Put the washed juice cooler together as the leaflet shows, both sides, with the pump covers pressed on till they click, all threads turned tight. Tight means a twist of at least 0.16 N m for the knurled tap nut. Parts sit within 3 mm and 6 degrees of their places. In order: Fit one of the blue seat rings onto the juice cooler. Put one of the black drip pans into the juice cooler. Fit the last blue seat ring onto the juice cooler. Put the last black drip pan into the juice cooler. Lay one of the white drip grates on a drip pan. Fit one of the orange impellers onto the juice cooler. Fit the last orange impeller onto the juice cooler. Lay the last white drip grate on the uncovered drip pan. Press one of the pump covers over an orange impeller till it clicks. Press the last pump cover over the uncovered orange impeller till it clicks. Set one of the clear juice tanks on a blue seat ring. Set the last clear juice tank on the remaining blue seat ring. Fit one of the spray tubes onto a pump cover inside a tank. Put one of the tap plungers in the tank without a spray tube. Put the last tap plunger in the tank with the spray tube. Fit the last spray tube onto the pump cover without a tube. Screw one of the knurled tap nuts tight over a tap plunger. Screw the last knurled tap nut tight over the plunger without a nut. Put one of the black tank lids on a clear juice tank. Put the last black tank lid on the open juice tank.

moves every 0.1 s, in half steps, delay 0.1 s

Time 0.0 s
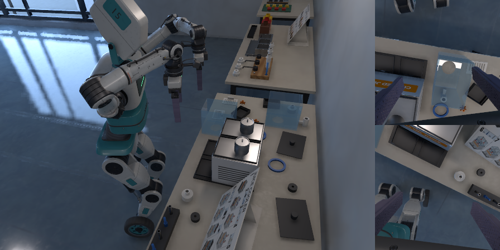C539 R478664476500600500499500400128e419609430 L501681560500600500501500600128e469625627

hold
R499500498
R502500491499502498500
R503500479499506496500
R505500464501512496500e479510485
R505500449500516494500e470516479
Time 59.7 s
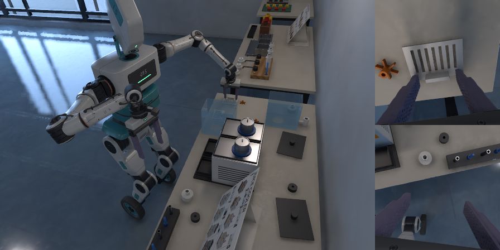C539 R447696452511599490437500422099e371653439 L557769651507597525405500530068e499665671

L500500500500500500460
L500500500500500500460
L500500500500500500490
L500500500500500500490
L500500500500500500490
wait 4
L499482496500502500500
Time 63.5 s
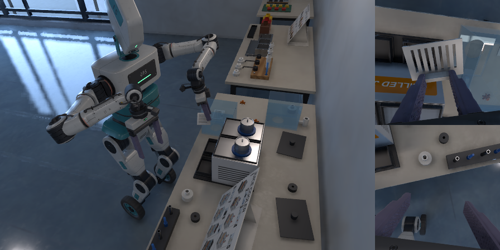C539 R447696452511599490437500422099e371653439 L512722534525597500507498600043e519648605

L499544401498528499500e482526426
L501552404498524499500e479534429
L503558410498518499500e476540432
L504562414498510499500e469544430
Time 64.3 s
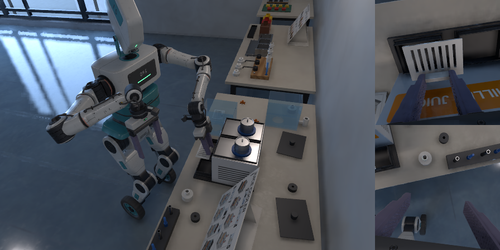C539 R447696452511599490437500422099e371653439 L511746493524597493531499595043e505664570

L508540477e478524479
L507524494e492514492
hold
hold
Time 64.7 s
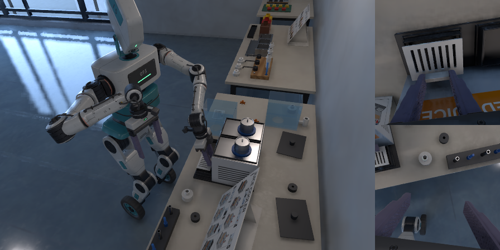C539 R447696452511599490437500422099e370652439 L512755486525597493531499595043e499670563

hold
hold
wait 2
L502500501
hold
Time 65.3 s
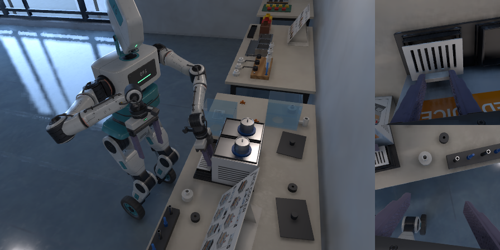C539 R447696452511599490437500422099e370653439 L512755486525597493531499595043e499670563

hold
hold
L500508500
L498516499
L498520499
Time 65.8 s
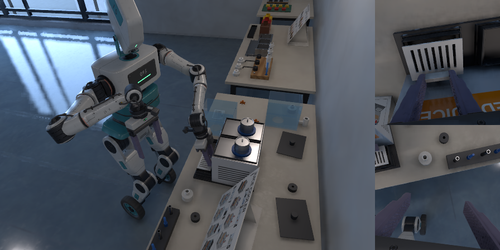C539 R447696452511599490437500422099e370653439 L512756486525597493531499595043e499671563

L499520498
L500518500
L500516500
hold
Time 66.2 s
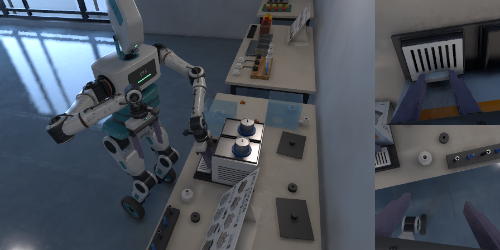C539 R447696452511599490437500422099e370653439 L512760486525597493531499595043e498673563

L500502500
hold
hold
L500500500500500500512
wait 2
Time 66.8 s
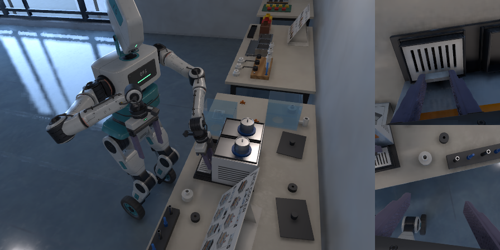C539 R447696452511599490437500422099e370653439 L512761486525597492531499595043e498674563

hold
hold
hold
L500490500
L500472500
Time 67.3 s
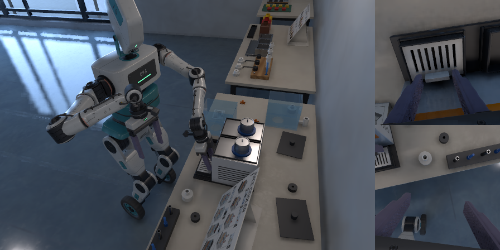C539 R447696452511599490437500422099e370653439 L512761486525597492531499595055e498674563

L501456518
L503446549
L507440573500500500485e557444568
L508436583
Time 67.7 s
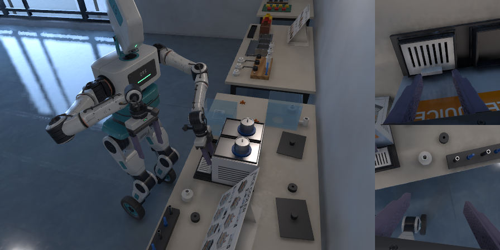C539 R447696452511599491437500422099e370653439 L512752491525596492531500595055e504668568

L509436587
L509438587
L513442588
L519444588
